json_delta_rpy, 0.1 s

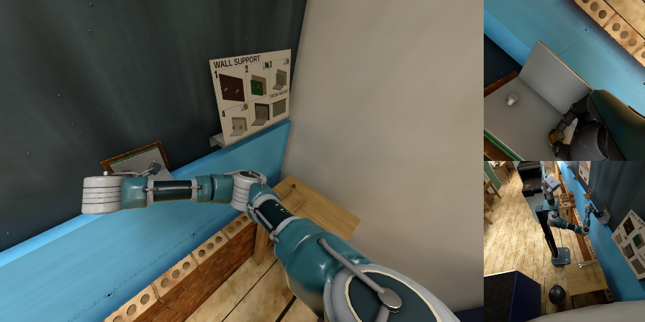R 645 71 1153, 99 12 -8, -6 -15 -99, 4, tips 14 33 124, 19 60 125, 6 43 71, -10 40 64, -21 39 57. Base. Head -32 40. Camera 127 -46 1541, 65 -40 -65, -53 -85 0

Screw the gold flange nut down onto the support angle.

{"arm": {"position": {"x": 0.4, "y": 0.3, "z": 0.4}, "rotation": {"roll": 11.4, "pitch": 1.4, "yaw": -1.1}, "grip": 0.00, "middle": {"middle_x": 0.0, "middle_y": -0.1, "middle_z": -1.4}, "ring": {"ring_x": 0.0, "ring_y": 0.0, "ring_z": -1.2}}}
